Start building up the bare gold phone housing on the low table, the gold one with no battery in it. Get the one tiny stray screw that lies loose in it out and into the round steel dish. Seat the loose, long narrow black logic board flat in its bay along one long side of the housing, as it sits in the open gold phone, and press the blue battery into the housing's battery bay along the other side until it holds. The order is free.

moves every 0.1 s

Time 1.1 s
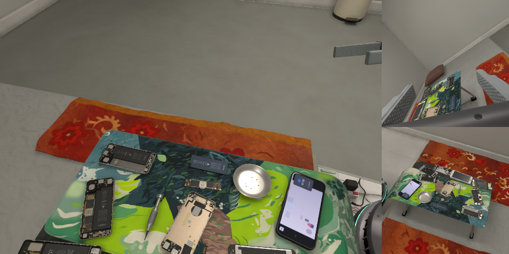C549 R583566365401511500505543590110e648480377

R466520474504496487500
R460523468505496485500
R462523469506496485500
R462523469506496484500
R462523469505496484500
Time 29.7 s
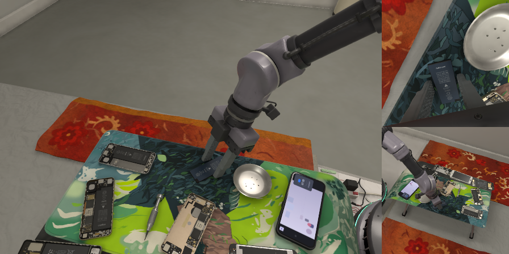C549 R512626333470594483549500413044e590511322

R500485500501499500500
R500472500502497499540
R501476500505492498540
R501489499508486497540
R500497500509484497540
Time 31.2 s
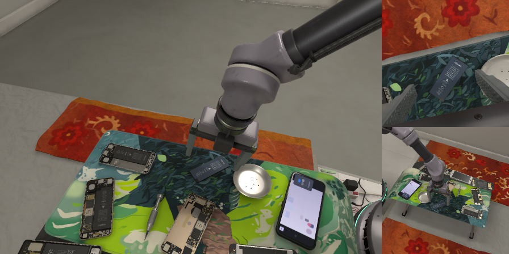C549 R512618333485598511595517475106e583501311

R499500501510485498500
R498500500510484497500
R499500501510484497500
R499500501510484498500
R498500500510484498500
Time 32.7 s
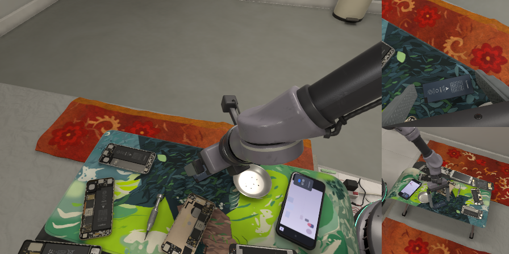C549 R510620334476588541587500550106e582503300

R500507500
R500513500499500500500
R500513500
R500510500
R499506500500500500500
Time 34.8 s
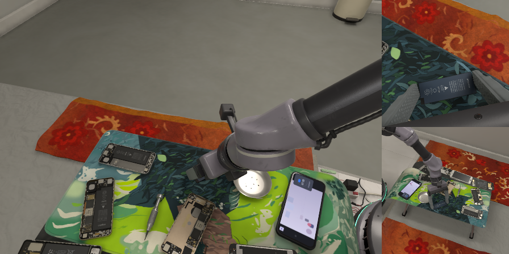C549 R510626334477588540587500550096e585512300

R498476495500497500500
R494480485500493500500
R489491474500488499500
R486497469500485499500
R485500468499484500500
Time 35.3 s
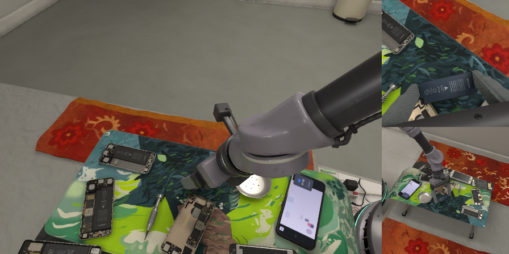C549 R506618324471588537577499564096e581500296

R485501468499483501500
R485501468500483501500
R486501468500484500500
R486501469499484500500
R487504473499486500500
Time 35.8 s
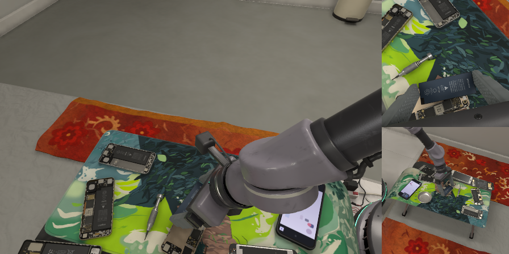C549 R498619306461588526554499584096e581502290

R489507477499489501500
R494506486499493501500
hold
hold
hold
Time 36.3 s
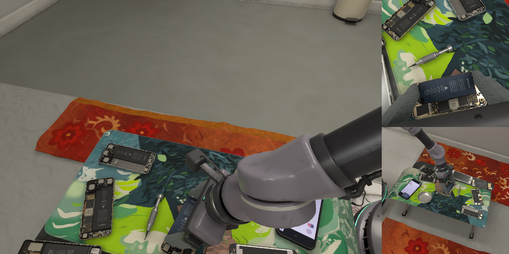C549 R495621300458588521544500590096e582507288

R499505501
R499508501500501500500
R499509501
R499507500
R500504500
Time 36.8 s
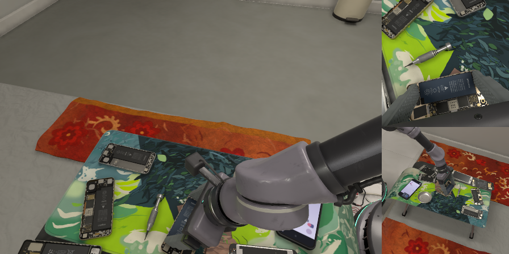C549 R495624300458588521545500589096e585514289

hold
hold
hold
R500501500500500500510
R500501500500500500506
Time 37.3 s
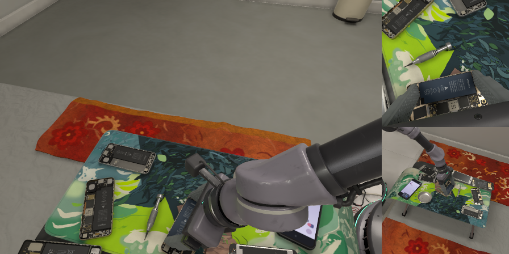C549 R495625300458588521545500589096e585514289

hold
hold
hold
hold
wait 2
R500495500
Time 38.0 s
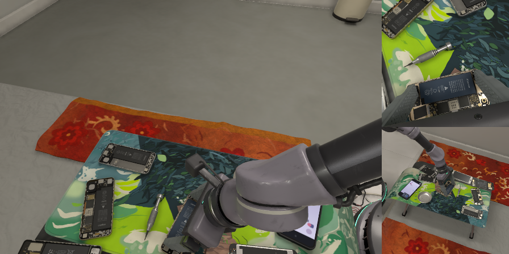C549 R495625300458588521545500589102e585514289

R500491500500500500460
R501494500500500500460
R500498500500500500460
R500500500500500499460
hold
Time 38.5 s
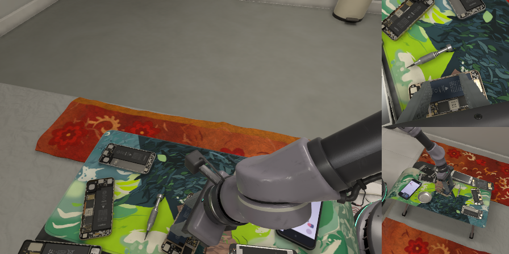C549 R495622300458589521545500589050e583510288

R500500500
hold
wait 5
R501501500
R501504500
R500506500
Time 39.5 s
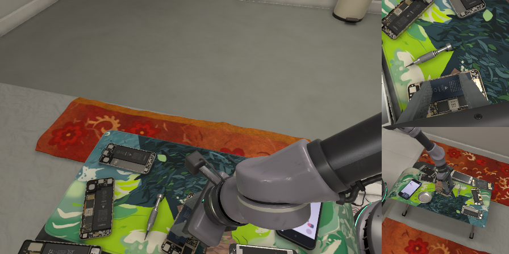C549 R495623300459589521545500589050e584511288

R500506500
R500504500
R500503500
R500504500
hold
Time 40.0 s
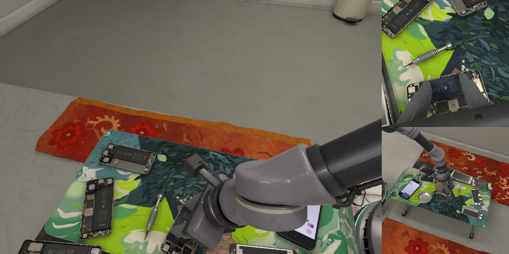C549 R494624300458588521545500589050e586515289

hold
hold
hold
hold
hold
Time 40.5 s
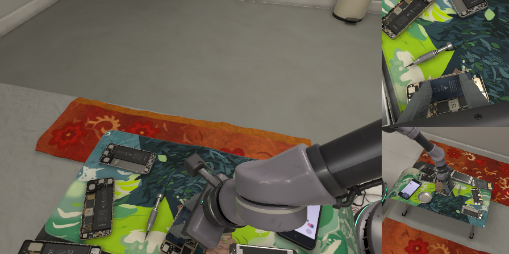C549 R494624300458588521545500589050e586515289

R502500501
R502497501
R501497500
hold
R500499500
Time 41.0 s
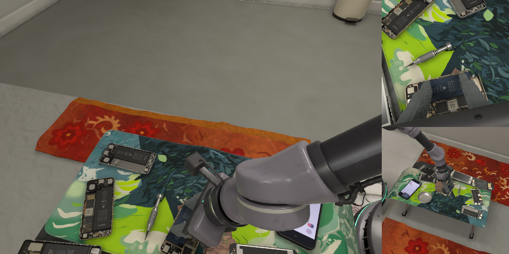C549 R495624300458589521545500589050e584512288

hold
hold
hold
hold
hold
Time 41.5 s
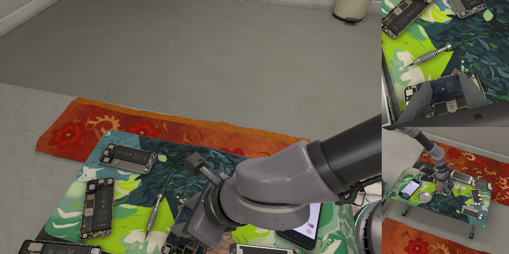C549 R495623300459589521545500589050e584512288

hold
hold
hold
hold
R500497500
R500494499500500500463
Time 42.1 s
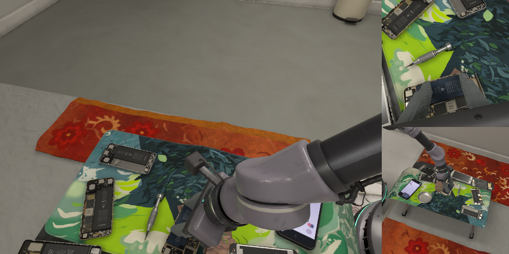C549 R495623300459589521545500589050e584511288

R500492496
R500492493
R501495494
hold
hold
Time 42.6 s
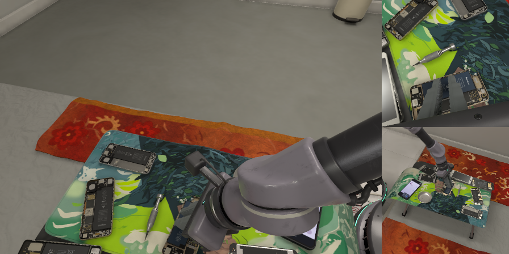C549 R495620298458589521545500589013e582506287

hold
R500500504499496501540
R500499507498493501540
R500499508498492501540
R500500509498491501540
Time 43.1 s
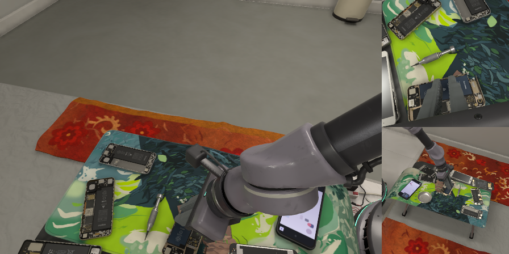C549 R495620300456588516537502593023e581503290

R500501509497491500540
R500501508497491501539
R500502508498491501500
R500503508499492501500
R500505505
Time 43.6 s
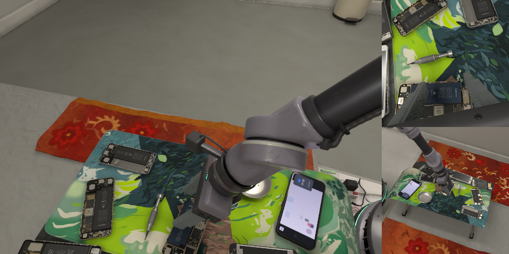C549 R495620305453588506523506597065e581502298

R500506501
R500507500
R500507500
R501506500
R501505500
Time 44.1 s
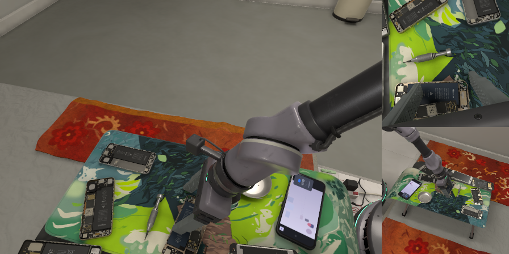C549 R495624305453588504521506598084e583507298

R500504500
R500504500
hold
hold
hold
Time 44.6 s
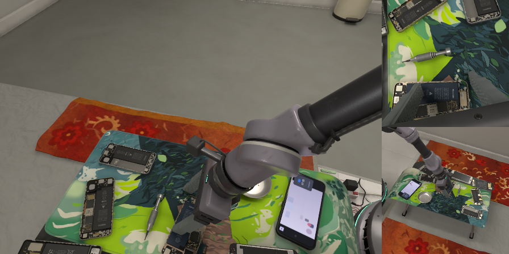C549 R495625305453588505521506598083e583508298

hold
hold
R500504500
R500504500501500500500
R500505500502501499500
R500505500502501499500
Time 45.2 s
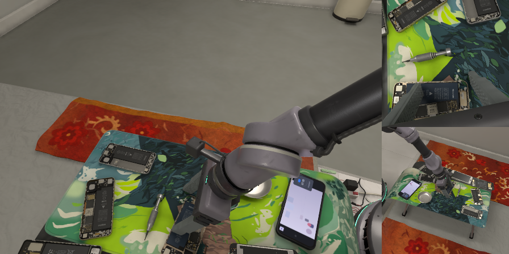C549 R495625305453588506521505598084e583509297

hold
hold
hold
hold
hold
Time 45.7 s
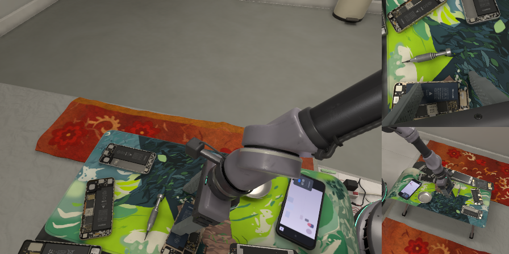C549 R494625305453588507522504597084e583509297

hold
hold
hold
R501503500499500500500
R501501500497500500500
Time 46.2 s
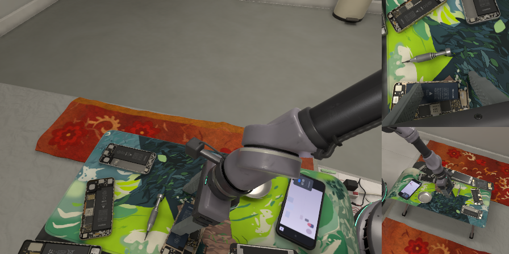C549 R494625305453588506522505597084e583509297

hold
R501501500
hold
hold
R501500500
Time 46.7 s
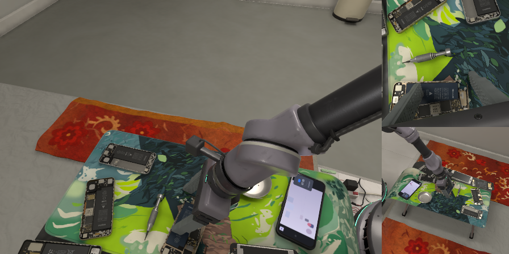C549 R494625305453588505522506597084e583508298

R501498500
R500497500
R499495500
R500494500
R500493500500500500460
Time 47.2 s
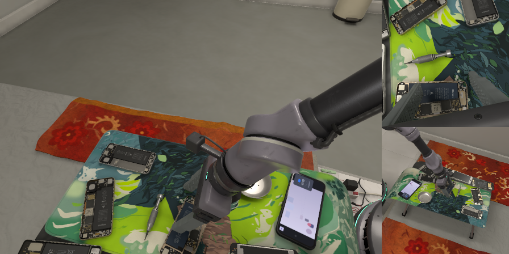C549 R495623306453588505522507597084e582505298

R500493500500500500460
R500494499500501500460
R502497498501503499460
R502497497502506499460
R502498496503507499460
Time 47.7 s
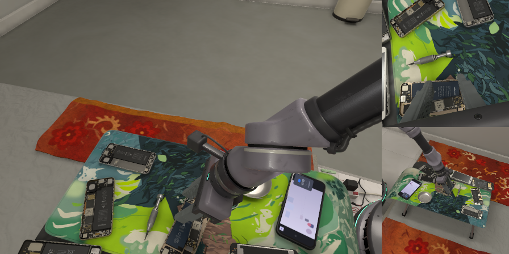C549 R495620304454588509528505596042e581501296

R501499497503507499460
R501499497503508499468
R502499498503508499500
R501499499
R500500499501501500500
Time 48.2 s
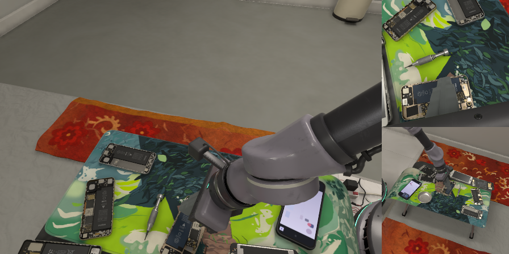C549 R496619303456588517538501592000e581501292

hold
R500500500
R500500501
R502504506500502499500
R505508510500503499500
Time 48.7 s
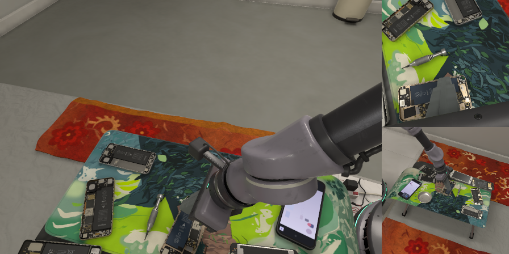C549 R497620305457589519540500592000e581502292

R505509509500503499500
R504508506500502499500
R502507503
R501505502
R501503501
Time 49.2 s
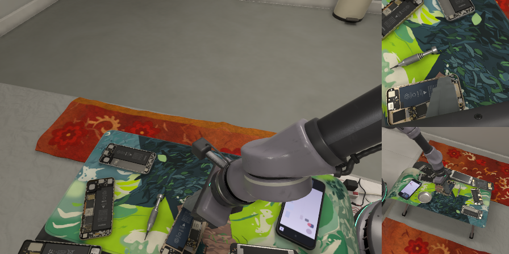C549 R498624307459589519542499591000e582506293

hold
hold
hold
R501500499
R502500498
R503500498
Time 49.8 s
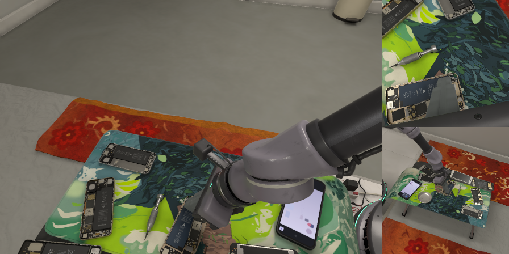C549 R499624307459589520542499591000e582506293

R504500498
R504500497
R503500497
R503500498
R504500498
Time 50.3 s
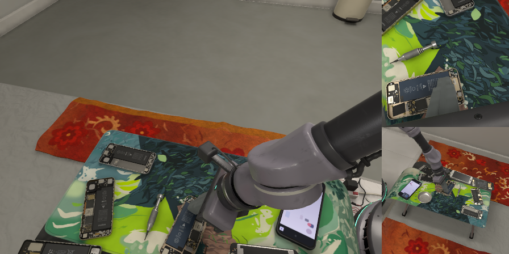C549 R501624306459589520542500591000e581504292

R504500498
hold
hold
R500498499
R499496498
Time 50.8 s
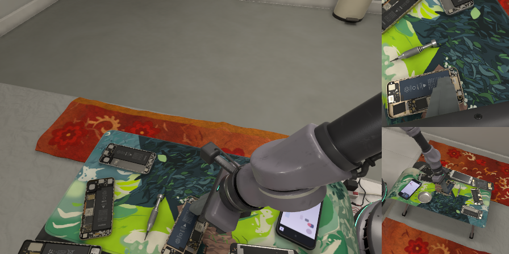C549 R501624305459589520542499591000e581502292

R499496497
R499497496
hold
hold
hold
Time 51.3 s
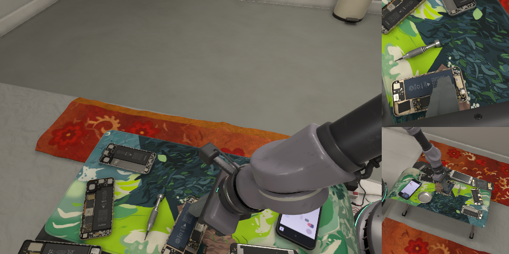C549 R501623304459589520542499591000e581501291

R500502500
R499503500
R499503500
hold
R500501501
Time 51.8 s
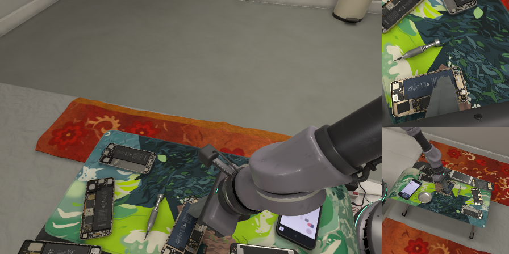C549 R501624304459589520542499591000e581503291

hold
R500501500
hold
hold
hold
R501501500
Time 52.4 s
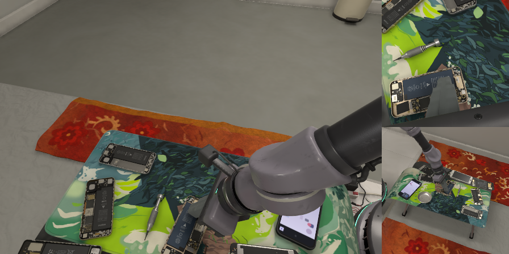C549 R501624304459589520542499591000e581503291

hold
hold
R500498499
R500496499
R501497499
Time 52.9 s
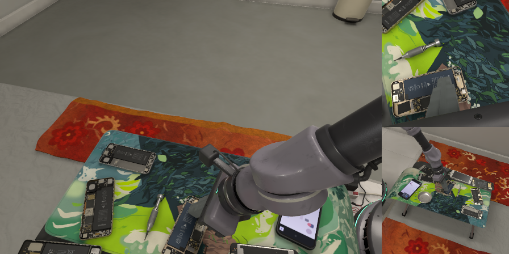C549 R501623304459589520542499591000e581502291

R502499498
R501501498
R500502499
R500502500
R500502500
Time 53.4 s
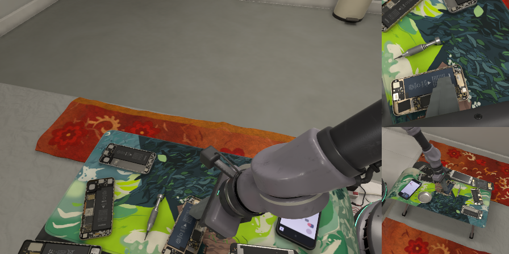C549 R501624303459589520542500591000e581502291

hold
hold
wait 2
R501501499500501500500
R501501498
R501501497500501500500
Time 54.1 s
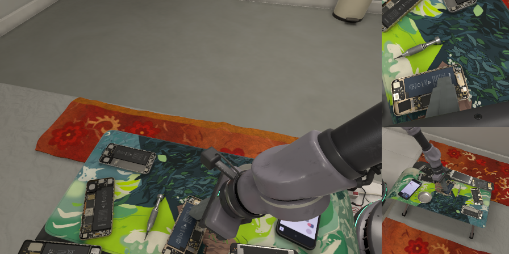C549 R501624303459589520543499590000e581503290

R501501497500502500500
hold
hold
hold
hold
R501501499
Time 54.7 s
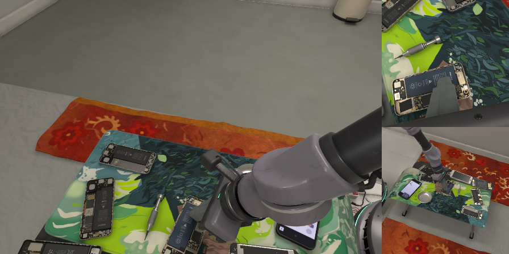C549 R502624302459589521544499590000e581503289

R501501498499501500500
R502501498
hold
R501501499500501499500
R501501499
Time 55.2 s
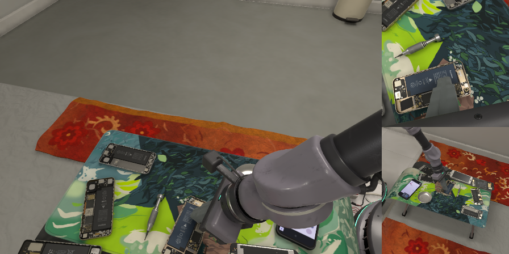C549 R502624301460589521546500589000e581503289

R501501499
hold
hold
hold
hold
R501500500500501500500
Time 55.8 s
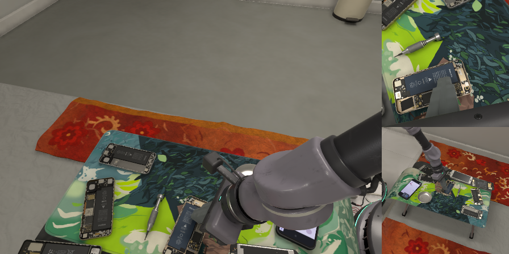C549 R502624301460589521546500589000e581503289

hold
R501500499500501500500
R501497499
R500493500500500500540
R496493499500499500540
